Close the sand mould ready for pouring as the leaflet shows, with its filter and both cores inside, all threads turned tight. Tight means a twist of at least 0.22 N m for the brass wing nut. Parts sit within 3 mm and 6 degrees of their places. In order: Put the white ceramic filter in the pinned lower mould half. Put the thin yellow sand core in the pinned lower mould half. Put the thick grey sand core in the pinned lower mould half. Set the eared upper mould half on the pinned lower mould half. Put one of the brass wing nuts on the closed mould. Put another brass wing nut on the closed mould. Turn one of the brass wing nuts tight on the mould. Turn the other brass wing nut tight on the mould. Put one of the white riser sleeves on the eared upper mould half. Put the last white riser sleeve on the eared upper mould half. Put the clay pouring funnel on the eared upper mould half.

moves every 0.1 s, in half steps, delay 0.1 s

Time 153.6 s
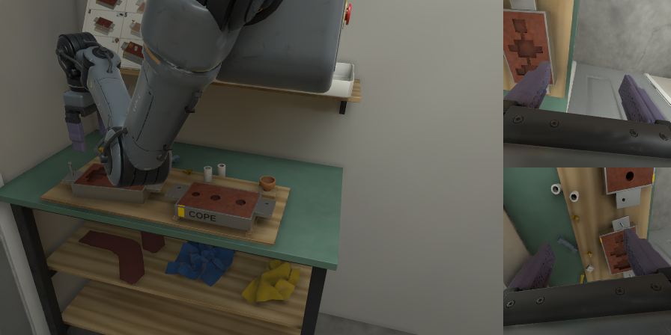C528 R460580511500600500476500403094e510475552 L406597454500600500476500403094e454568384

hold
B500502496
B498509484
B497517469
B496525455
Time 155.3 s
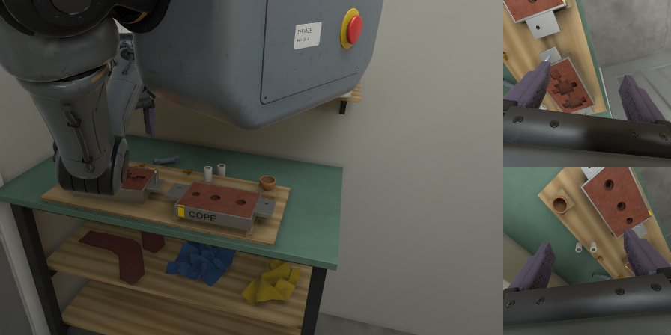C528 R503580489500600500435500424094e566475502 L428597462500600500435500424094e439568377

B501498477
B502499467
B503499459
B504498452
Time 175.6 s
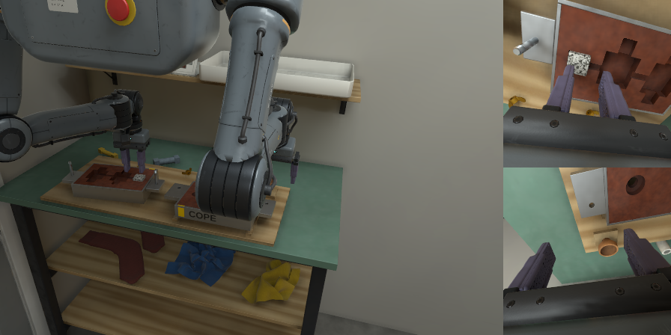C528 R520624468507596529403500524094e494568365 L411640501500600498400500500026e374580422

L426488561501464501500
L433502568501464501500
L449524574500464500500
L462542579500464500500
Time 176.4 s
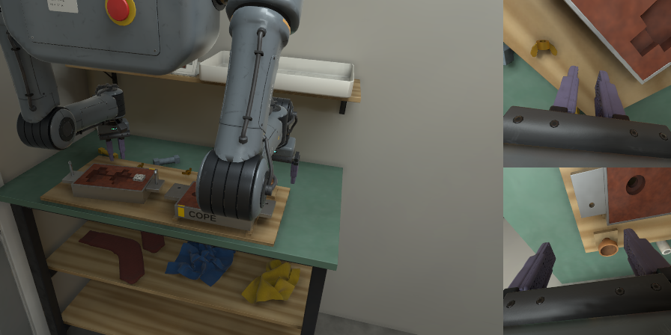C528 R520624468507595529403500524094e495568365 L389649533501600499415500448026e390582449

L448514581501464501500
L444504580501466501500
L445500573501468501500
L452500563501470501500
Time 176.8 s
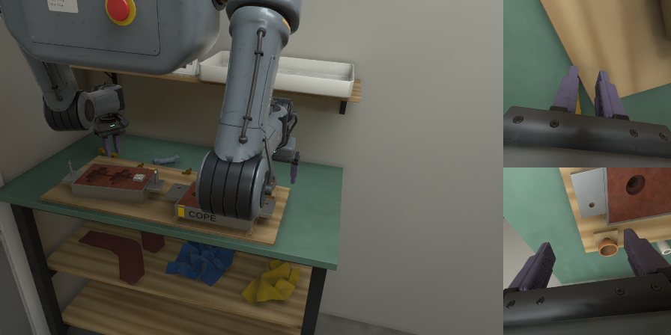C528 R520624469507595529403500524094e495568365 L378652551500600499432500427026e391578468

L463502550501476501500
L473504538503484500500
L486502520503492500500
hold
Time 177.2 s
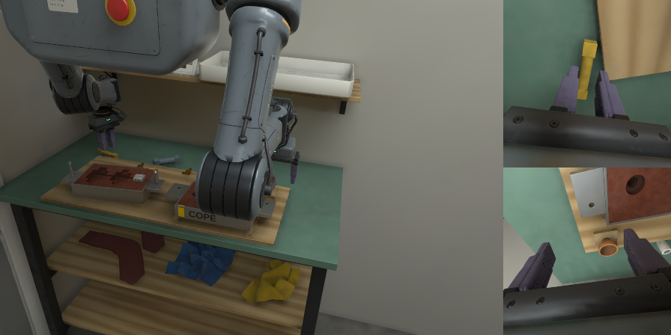C528 R520624469507595529403500524094e495568365 L371653561500600500444501417026e391573478

hold
hold
hold
L500518500499500501500
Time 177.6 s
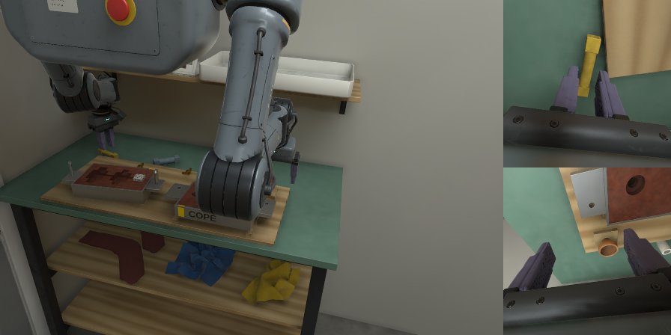C528 R520624468507596529403500524094e495568365 L371653561500600501445501417026e391573478

L499534499497498500500
L500534497
L500526500500500500500
hold
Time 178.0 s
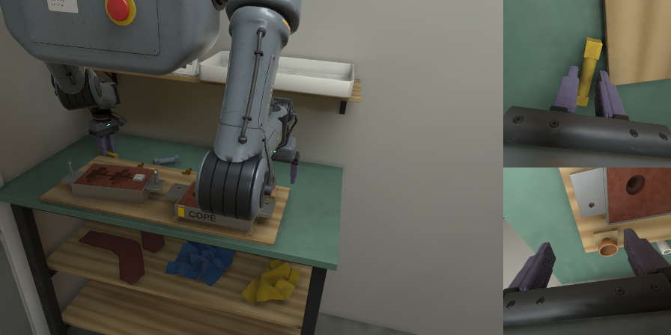C528 R520624468507595529403500524094e495568365 L371660561500600499445500416026e391572481

L500504500
L500500500
L500500500500500500474
hold
L500500500
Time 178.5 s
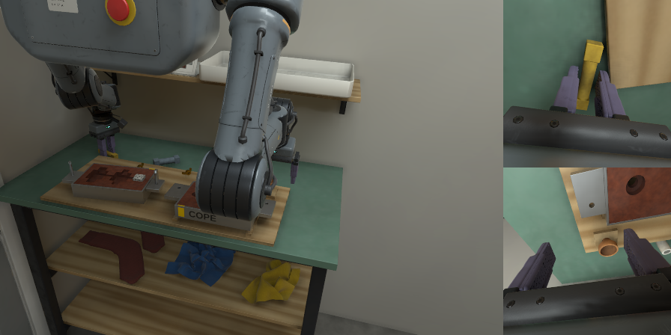C528 R520624468507596529403500524094e495568365 L371660561500600500445500416026e391572481

hold
hold
hold
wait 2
L500488500
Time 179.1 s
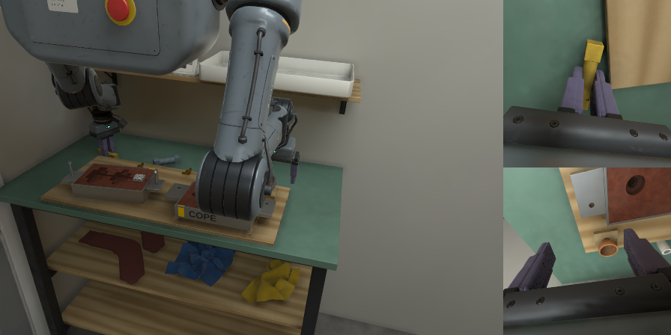C528 R520624468507596529403500524094e495568365 L371660561500600500445500416015e391572481

L501476496500502500500
L503472475500510500500
L508472451500522500500
L511468428500530500500
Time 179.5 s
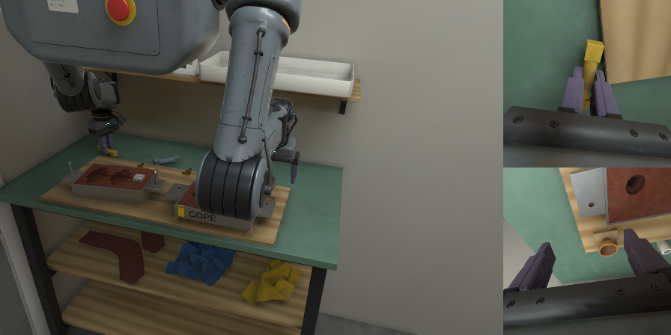C528 R520624469507596529403500524094e494568365 L371654555500600500438500421015e391576473

L515462418500534500500
L515460415499536499500
L515460415499538499500
L514460417500538500500
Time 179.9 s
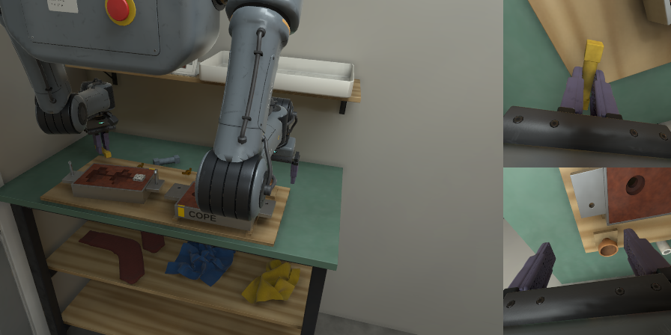C528 R520624468507596529403500524094e494568365 L374646540500600500422500437015e387582450

L515462415497536500500
L520464414497536500500
L524468415500538500500
L535484418500538500500
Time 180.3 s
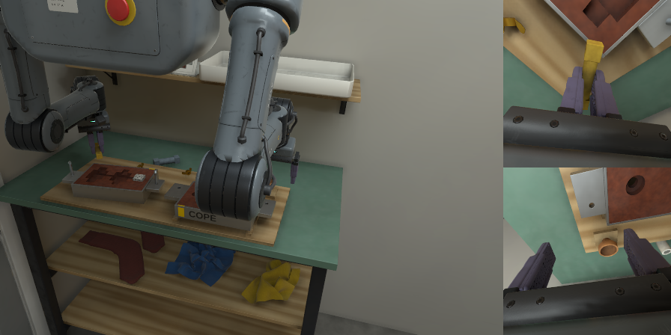C528 R520624469507596529403500524094e494568365 L379637519499600500406500465015e381582430

L548502423499536499500
L559516432499536499500
L566524442500536500500
L569522456500532500500
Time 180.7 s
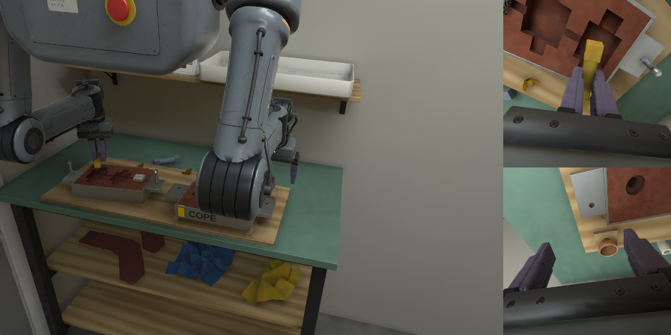C528 R520624468507596529403500524094e495568365 L389639505500600500401500488015e379579415

L567514468500528500500
L554512481501524499500
L538514491500516497500
L521510496499508499500
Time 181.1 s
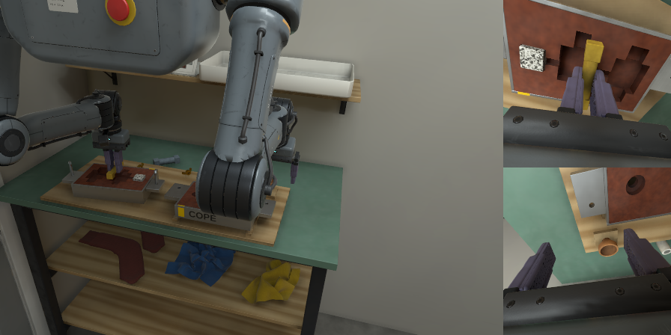C528 R520624468507596529403500524094e495568365 L401643498500600501400500509015e377578413

hold
hold
hold
hold
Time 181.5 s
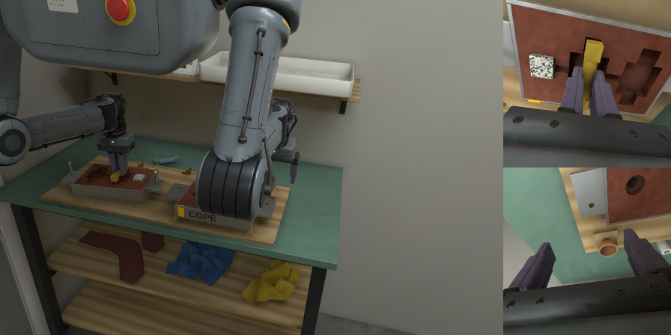C528 R520624468507596529403500524094e495568365 L403644498500600500401500511015e377578414

L499504501
L500508500
L501510501
L500508500
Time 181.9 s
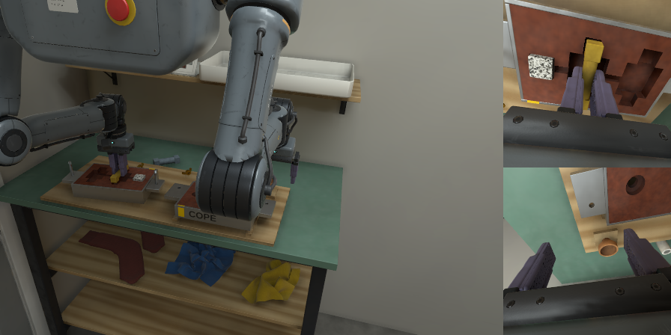C528 R520624468507596529403500524094e495568365 L403645498500600500401500511015e377578414

L500508500
L500508500
L500508500
L500506500497500500500
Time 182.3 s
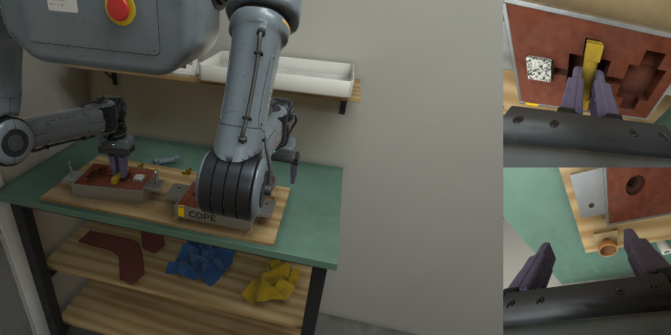C528 R520624468507596529403500524094e495568365 L403646498500600500401500511015e378578414

hold
hold
L500504500
L500508500500500500510
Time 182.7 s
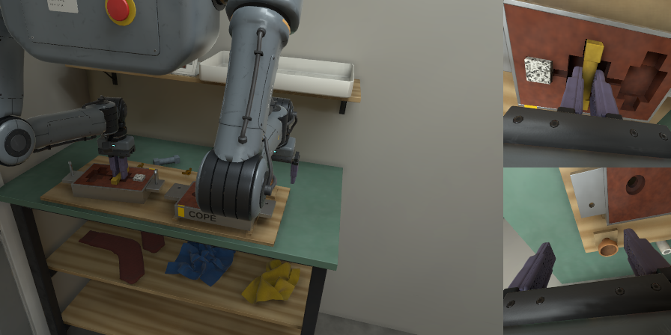C528 R520624468507596529403500524094e495568365 L403647498500600499401500511015e379578414

hold
L500502500
hold
hold
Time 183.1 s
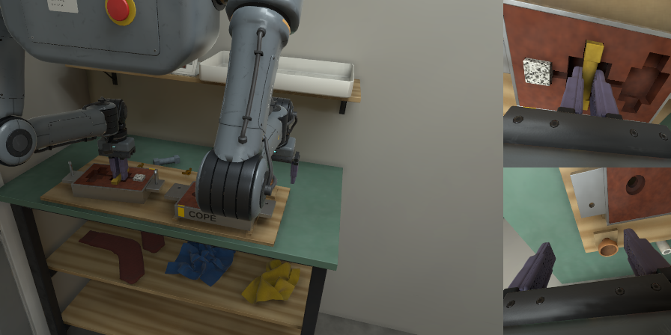C528 R520624468507596529403500524094e495568365 L403648498500600499401500511024e379578414

hold
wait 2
L500480500
L501462504503502500500
L510466521511512497500
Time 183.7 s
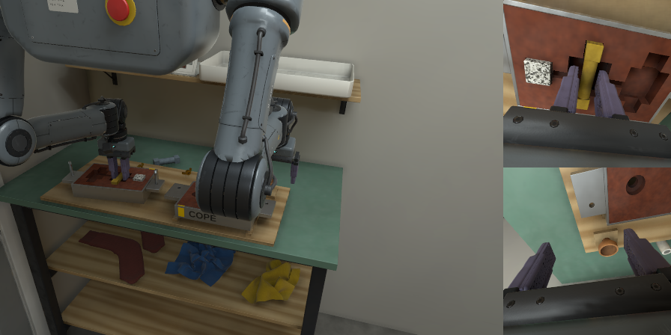C528 R520624468507596529403500524094e494568365 L403645499500600499401500511025e377578414

L519482540520522495520
L525490548523526495500
L525492551523528495500
L523494555523530497500e535504508
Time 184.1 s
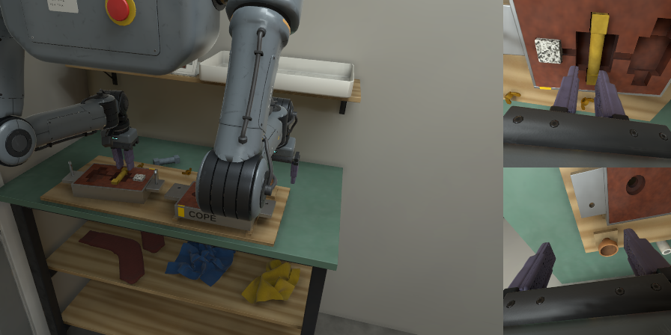C528 R520624468507596529403500524094e495568365 L408641507504599513404501527025e382578414

L527498557521530499500e528506517
L529504558517530503500e517508529
L527510560514532506500e509512541
L529520561510534507500e502514554
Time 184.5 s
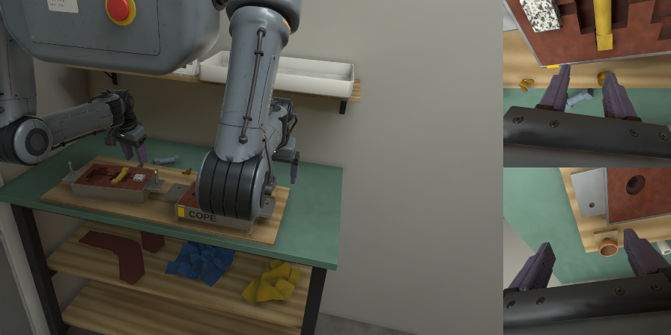C528 R520624468507596529403500524094e495568365 L414641520509596525413495549045e386580420

L527528560503534509500e499512565
L526530558497534511500
L526530556491532511500
L523528553486532511500
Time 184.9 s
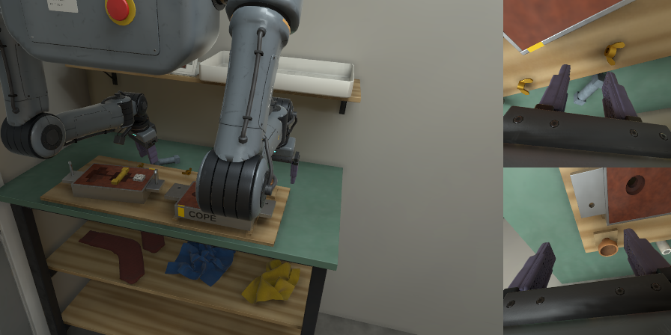C528 R520624468507595529403500524094e495568365 L420647533508597524429489569045e387582437

L525522551483530511500
L525514551481528510500
L523508550480526508500
L519506543482522507500
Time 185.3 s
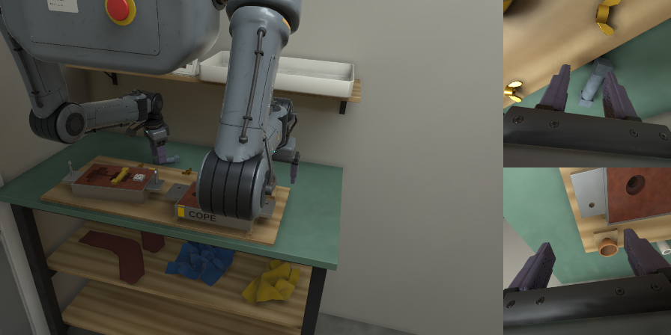C528 R520624468507595529403500524094e495568365 L425652544504599509447494585045e393580458

L516506534484518507500
L508504517
L503500506499504501500
hold
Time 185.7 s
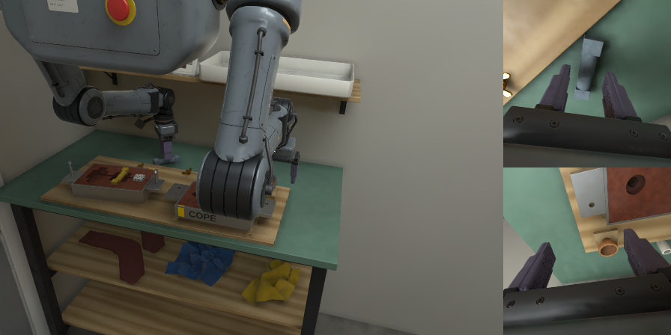C528 R520624469507595529403500524094e495568365 L428653550500600500457500590045e396577468

hold
hold
L501516499500498500500
L501530499
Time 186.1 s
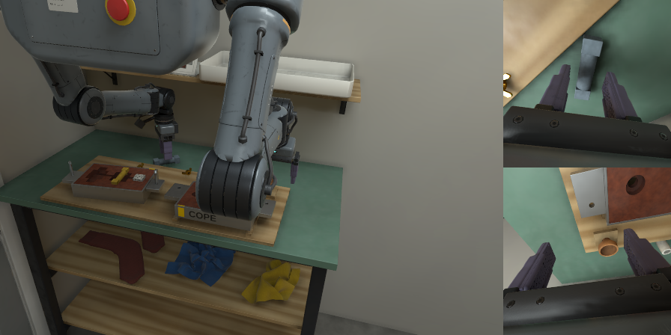C528 R520624468507596529403500524094e495568365 L428653550500600500457500590045e396577468

L501528499
L500520500
L500512500
hold
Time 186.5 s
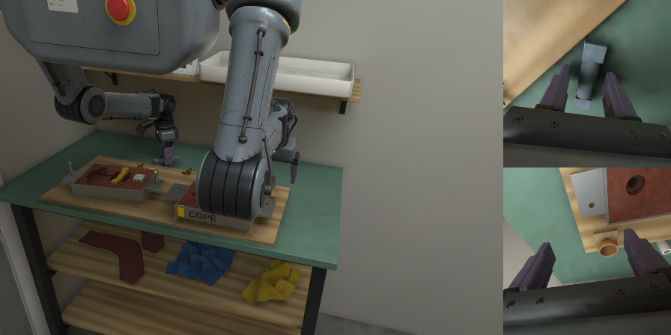C528 R520624468507596529403500524094e495568365 L428659550500600500456500590045e396577469

hold
L499500501500500500460
L500500500500500500460
L500500500500500500460
L500500500
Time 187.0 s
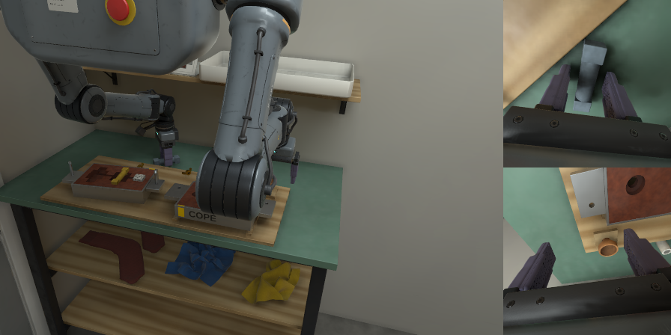C528 R520624468507596529403500524094e495568365 L428659550500600500456500590045e396577469

hold
L500498500500500500463
hold
L500500500
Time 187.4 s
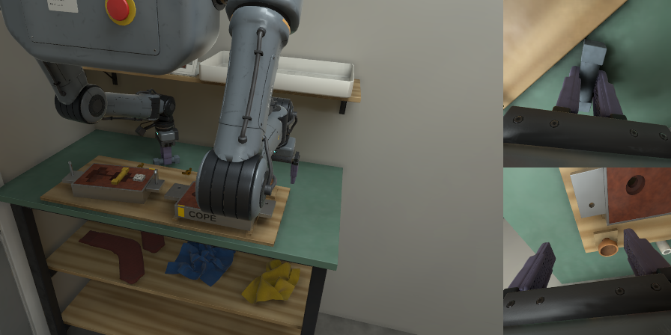C528 R520624468507596529403500524094e495568365 L428659550500600500456500590022e396577469

hold
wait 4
L500476500
L500456497501498499500
L495460480513492496500
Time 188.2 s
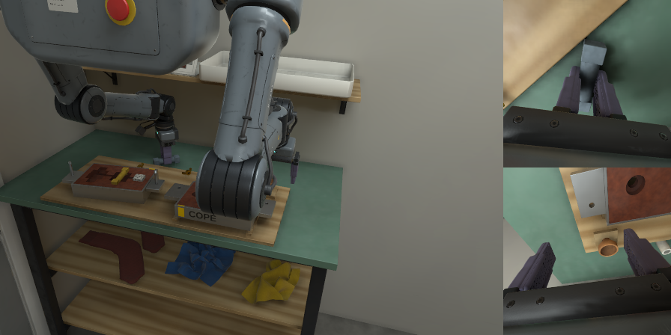C528 R520624469507596529403500524094e494568365 L428654550501600501456499590022e396578467

L489474460523486495500
L487480449528480492500
L488478450531480489500
L487476449530480488500
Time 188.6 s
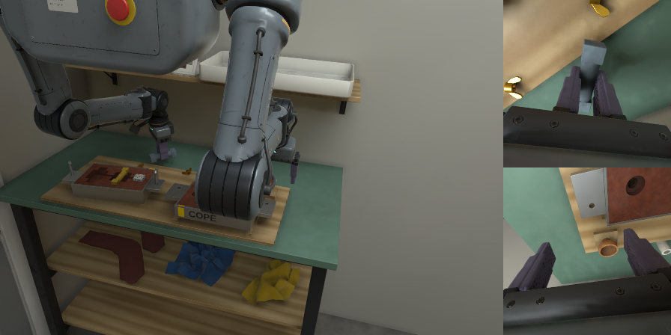C528 R520624468507596529403500524094e494568365 L426649542505598518446487583022e386582446

L484472446528480486500e452498399
L477466447528478486500e456492400
L470460451526476486500e462484403
L455450460520474483500e474478405
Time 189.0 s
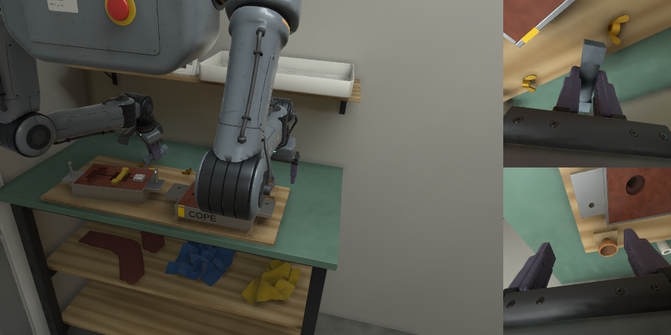C528 R520624468507596529403500524094e494568365 L422642530510591540431477569022e376581425

L442442467516472482500
L435438468507470482500
L430442468497470483500
L428466461486470486500
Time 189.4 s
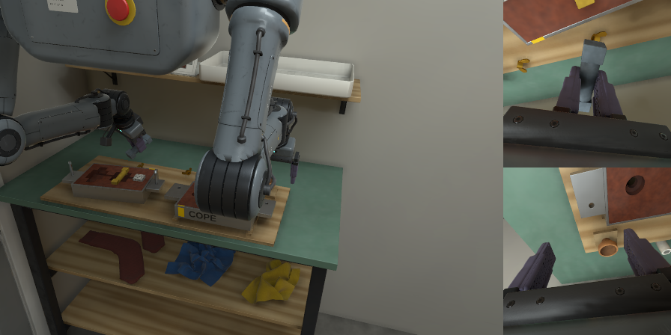C528 R520624468507596529403500524094e494568365 L409629522512586550415483550022e378575406

L433496454476472490500
L446520453472476494500
L458532457470478498500
L464538460469478500500
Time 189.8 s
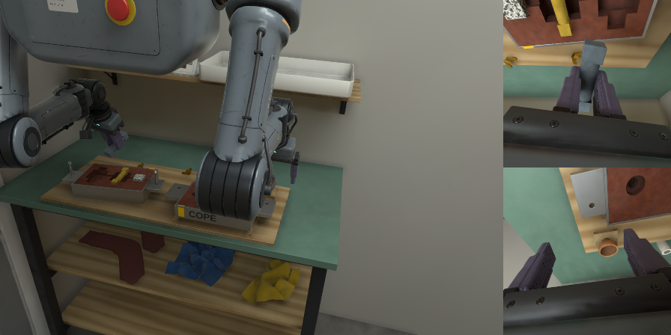C528 R520624468507595529403500524094e494568365 L395629513509593537406496534022e392574403

L465538461467478501500
L469534466469480502500
L471534467467480504500
L475534471470484504500
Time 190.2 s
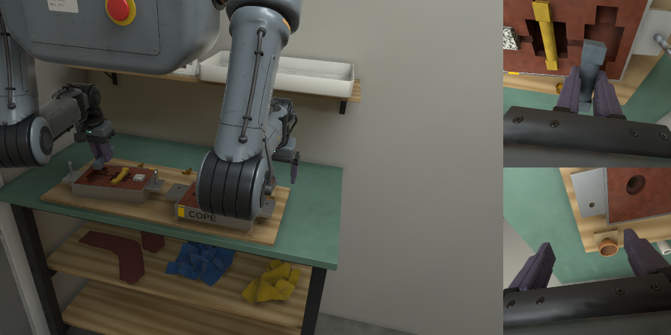C528 R520624468507596529403500524094e495568365 L387638503503599511401501517022e392576407

L482532479476486504500
L489520489487492504500
hold
hold
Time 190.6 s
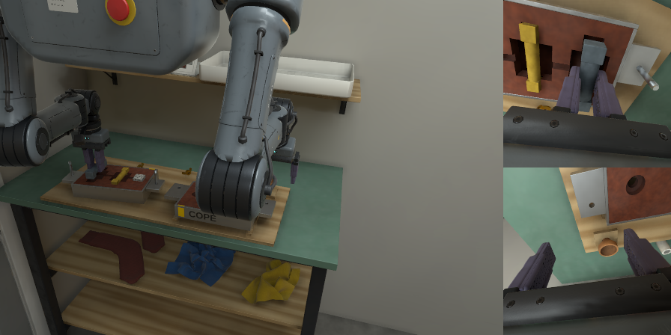C528 R520624469507596529403500524094e495568365 L384643501500600500401500510022e388577411

hold
hold
L501504499499500499500
L503508497
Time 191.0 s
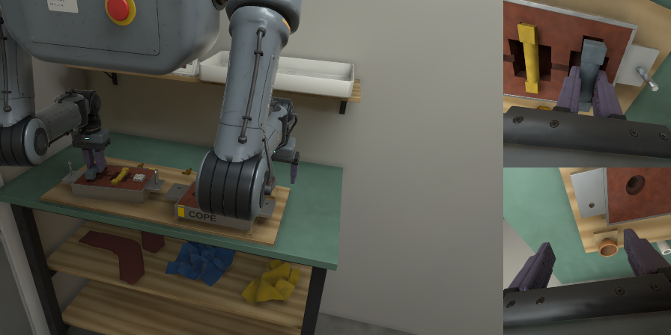C528 R520624468507596529403500524094e495568365 L384643500500600500401500510022e388577411

L501508499497500500500
L500508500
L499508501
L500508500
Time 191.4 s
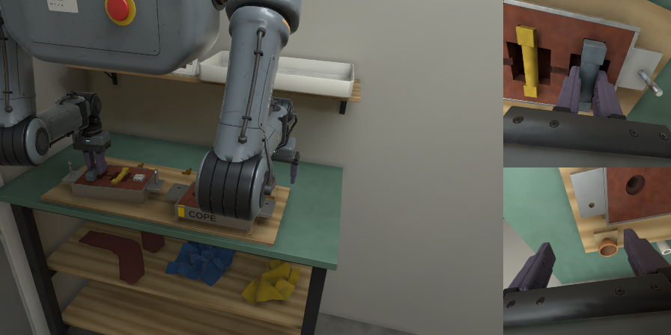C528 R520624469507596529403500524094e495568365 L385645500500600499401501510022e388577411

L500506500
hold
hold
hold
L500506500
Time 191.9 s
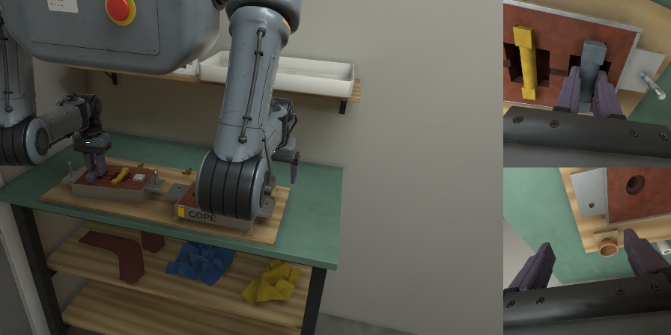C528 R520624468507596529403500524094e495568365 L385646500500600499401501510022e388577411

L500514500500500500510
L500510500500500500505
hold
hold
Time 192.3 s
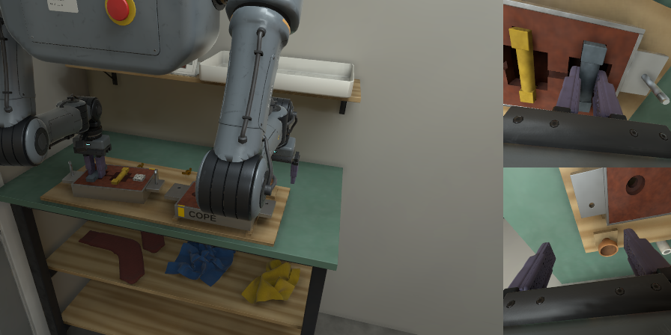C528 R520624468507596529403500524094e495568365 L384648500500600499401501510022e388578412

hold
hold
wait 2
R496502496497494497500 L500478500
R493502490494486497500 L500454500
